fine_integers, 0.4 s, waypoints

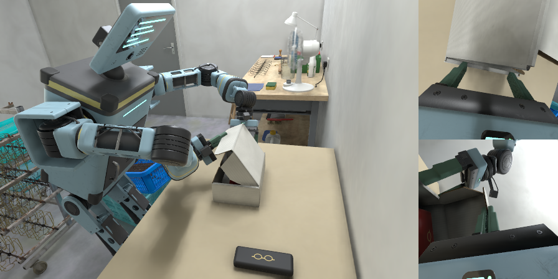R 461 88 1010, 76 53 37, -44 1 90, 3. L 519 168 913, -1 -42 -91, -100 2 0, 90. Base. Camera 663 -791 1452, -26 86 -45, 97 25 -8
46059,8815,100963,4756,12930,16549,254,51863,16831,91350,19621,-19948,4357,9034,0,0,0

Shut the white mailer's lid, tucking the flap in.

46775,8882,98650,6944,14233,16209,3930,51756,16920,89294,19728,-20115,4061,8981,-15,2,0
